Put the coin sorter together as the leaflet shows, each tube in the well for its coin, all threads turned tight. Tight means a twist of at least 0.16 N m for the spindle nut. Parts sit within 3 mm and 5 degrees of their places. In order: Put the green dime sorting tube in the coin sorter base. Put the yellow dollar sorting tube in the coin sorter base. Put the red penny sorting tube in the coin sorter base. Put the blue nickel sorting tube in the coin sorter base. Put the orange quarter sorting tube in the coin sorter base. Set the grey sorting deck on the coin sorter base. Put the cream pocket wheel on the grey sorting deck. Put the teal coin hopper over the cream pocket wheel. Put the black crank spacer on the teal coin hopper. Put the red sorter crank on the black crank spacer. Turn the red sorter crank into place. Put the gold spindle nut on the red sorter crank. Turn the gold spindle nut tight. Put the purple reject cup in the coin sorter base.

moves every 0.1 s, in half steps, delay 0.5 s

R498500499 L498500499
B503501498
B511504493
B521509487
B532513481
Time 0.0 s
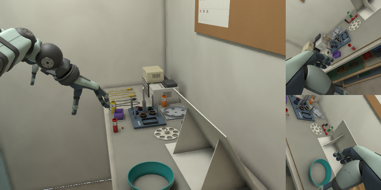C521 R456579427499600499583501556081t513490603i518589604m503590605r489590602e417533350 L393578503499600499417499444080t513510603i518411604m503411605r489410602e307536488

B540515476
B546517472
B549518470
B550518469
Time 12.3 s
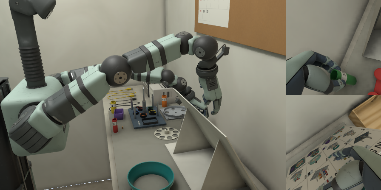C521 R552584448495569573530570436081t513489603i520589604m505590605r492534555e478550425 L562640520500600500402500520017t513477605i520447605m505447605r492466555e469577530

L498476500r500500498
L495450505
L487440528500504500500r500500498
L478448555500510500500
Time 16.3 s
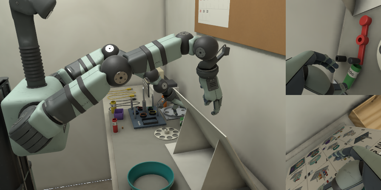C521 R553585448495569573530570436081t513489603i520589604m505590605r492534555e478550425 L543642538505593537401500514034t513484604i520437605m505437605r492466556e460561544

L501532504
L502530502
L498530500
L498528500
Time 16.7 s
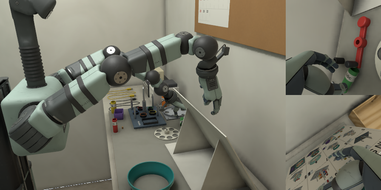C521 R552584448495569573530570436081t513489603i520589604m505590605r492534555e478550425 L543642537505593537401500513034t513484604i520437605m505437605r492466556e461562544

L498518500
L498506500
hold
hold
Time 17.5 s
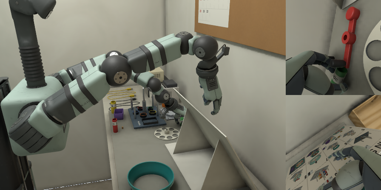C521 R552584448495569573530570436081t513489603i520589604m505590605r492534555e478550425 L544652538505592538401500513034t513484604i519438605m505438605r492466556e463567543

Lt500496500i500508500m500506500
Lt500502500i500508499m500501499
Lt500496498i500506498m500504498
Lt501487496i499508497m500506497r500500498
Lt501481494i499509497m499508497
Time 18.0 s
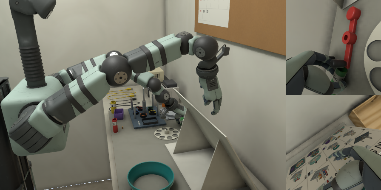C521 R553585448495569573530570436081t513489603i520589604m505590605r492534555e478550425 L545652538506592538401501513020t513476605i520442606m505445606r492466556e463567543

Lt501481494i499510497m499509496r500500497
hold
L494502501r500500498
L494498501r500500498
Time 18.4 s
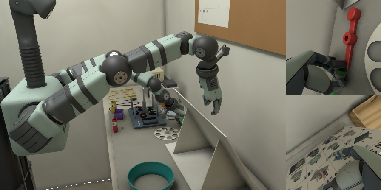C521 R553584448495569573530570436081t513489603i520589604m505590605r492534555e478550425 L545652538506592538401501513018t513476604i520446606m506446605r492466555e463567543

L496492501r500500498
L498484500t501485496i498507498m500508497r500500498
L498476498t501488497i499506499m500507498r500500498
L496478497t501487497r500499498
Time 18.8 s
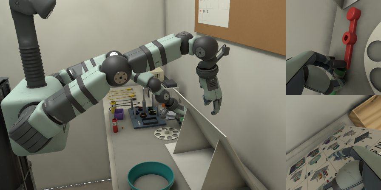C521 R552584448495569573530570436081t513489603i520589604m505590605r492534555e478550425 L544652538505592538401501513016t513475604i520446605m505446605r492466552e463567543

Lt501487496r500499498
Lt501486496
hold
Lr500499499
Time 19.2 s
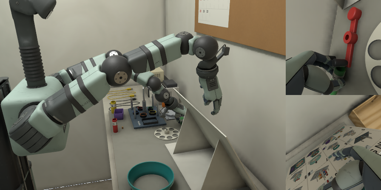C521 R553584448495569573530570436081t513489603i520589604m505590605r492534555e478550425 L544649539505592538401500513016t513475604i520447605m505446605r492466550e462565543

L490490498494500501500
L472474497481500503500
L458460497471502503500
L452458496467502504500
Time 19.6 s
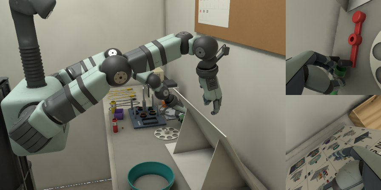C521 R553584448495569573530570436081t513489603i520589604m505590605r492534555e478550425 L544647538505592538401500513016t513475605i521447606m505446606r492465548e462564543

L450458495464502506500e449486562
L452460494464502508500e447496562
L452462494464502508500
L452466494464502506500
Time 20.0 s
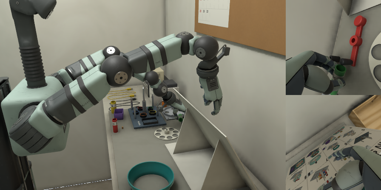C521 R553584448495569573530570436081t513489603i520589604m505590605r492534555e478550425 L539643537503596526401500513016t513475605i521447606m505446606r492464547e457560550

L453470488464502506500t502487496
L456474484464502506500i498506498
L457482480464500506500
L458486474464500506500
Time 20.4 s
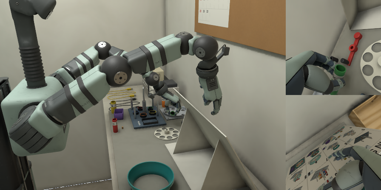C521 R553584448495569573530570436081t513489603i520589604m505590605r492534555e478550425 L527633535498600497401499515016t513475605i521447606m505446606r492464547e445558563

L458492470464502508500
L459498466464502508500
L462504463464502506500
L464508459464502506500
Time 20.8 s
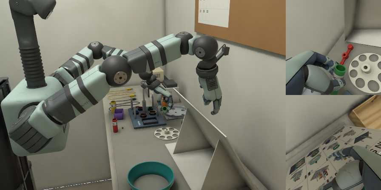C521 R552584448495569573530570436081t513489603i520589604m505590605r492534555e478550425 L518628531494595470401499516016t513475605i520446606m505446606r492464547e435561572

L465512455464502506500
L464516453464502506500
L464518451464502506500
L466518451464502506500t500487496
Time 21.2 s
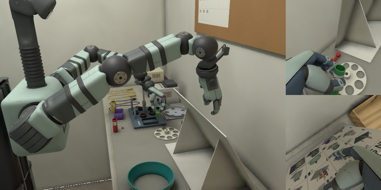C521 R552584448495569573530570436081t513489603i520589604m505590605r492534555e478550425 L510627522489584446402498517016t514475605i519446606m505446606r492464547e428567578

L466518451464502506500
L464518451464500506500
L467516447466500506500
L474516441469502505500
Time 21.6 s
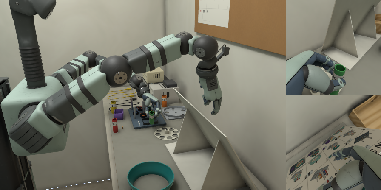C521 R552584448495569573530570436081t513489603i520589604m505590605r492534555e478550425 L502630512485566426402499519016t513475605i519446606m505446606r492464547e425575582

L483520444477502502500
L495530459489500502500
L500538476
L500544490
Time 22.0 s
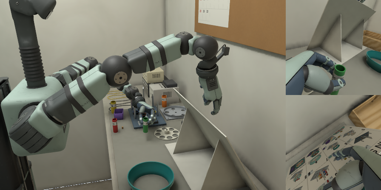C521 R552584448495569573530570436081t513489603i520589604m505590605r492534555e478550425 L496633502482547414402499520016t513476604i519446606m505446606r492464547e425583583

L498536498
L498518500
hold
Lt500485495i500507498
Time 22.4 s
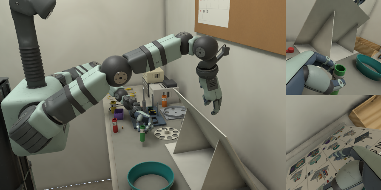C521 R553584448495569573530570436081t513489603i520589604m505590605r492534555e478550425 L494640492481537409402499521016t513476604i519446606m505446606r492464547e431589581

Lt500483495i499508498m500508497
Lt500492498i499504499m500504499
Lt500501500i499500500m499500500
Li500499500m500499500
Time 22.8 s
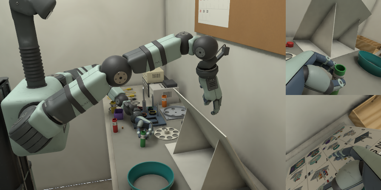C521 R552584448495569573530570436081t513489603i520589604m505590605r492534555e478550425 L494643492481537409402500521016t513475604i520446606m505446606r492464547e432591580

Lt500501500i500499500
L498502500i500499500m500499500
Lt500501500i500499500m500499500
Lt500505500i500495500m500495500
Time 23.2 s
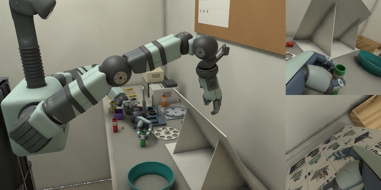C521 R552584448495569573530570436081t513489603i520589604m505590605r492534555e478550425 L494643492481537409402500521018t513476605i520446606m505446606r492464547e432591580

Lt499508500i500492500m500492500r500501504
Lt499510499i500490499m500490499r500502505
Lt499510499i500490499m500490499r500502506
Lt500506500r500501504
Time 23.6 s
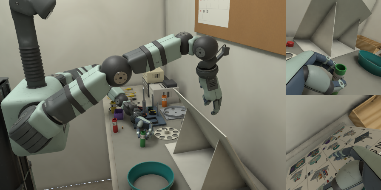C521 R552584448495569573530570436081t513489603i520589604m505590605r492534555e478550425 L494643492481537409402499521021t514478605i520444606m505444606r492464547e432591580

Lr500500503
Li500499500
hold
Lr500500501
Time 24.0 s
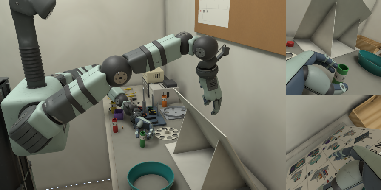C521 R552584448495569573530570436081t513489603i520589604m505590605r492534555e478550425 L494643492481537409402499521041t513488604i520434605m505434605r492466552e432591580

hold
hold
hold
L498488500502500498500
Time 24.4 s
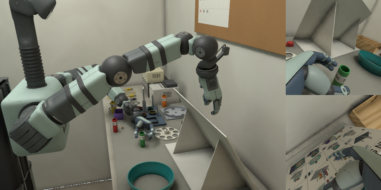C521 R552584448495569573530570436081t513489603i520589604m505590605r492534555e478550425 L494643492481537409402499521048t513491604i520430605m505430605r492466555e432591580

L498466500507502497500e489482506
L498458498515504495500e489474506
L497466495526504490500e493462503
L497476493533506487500
